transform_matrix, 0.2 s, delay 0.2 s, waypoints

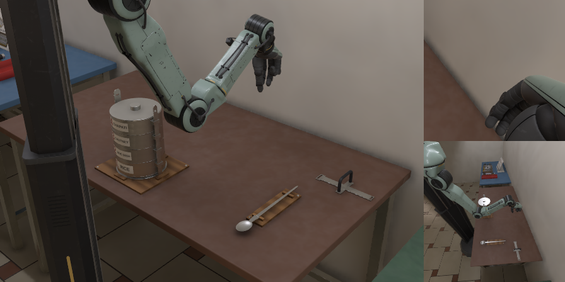R 532 373 260, -1 0 -100, 55 84 0, 35, tips 19 29 149, 31 83 150, 8 83 150, -13 49 79. Base. Camera 58 -1264 999, 15 86 -49, 98 -19 -2
matrix: -0.836 0.549 -0.009 0.532 0.549 0.836 0.004 0.373 0.010 -0.002 -1.000 0.260; gripper: 0.035; thumb: 0.019 0.029 0.149; index: 0.031 0.083 0.150; middle: 0.008 0.083 0.150; ring: -0.013 0.049 0.079
base: 0.000 0.000 0.000

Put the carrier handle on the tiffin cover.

matrix: -0.391 0.920 0.001 0.586 0.920 0.391 -0.002 0.282 -0.002 0.000 -1.000 0.210; gripper: 0.027; thumb: 0.019 0.033 0.148; index: 0.031 0.080 0.150; middle: 0.008 0.081 0.150; ring: -0.013 0.048 0.079
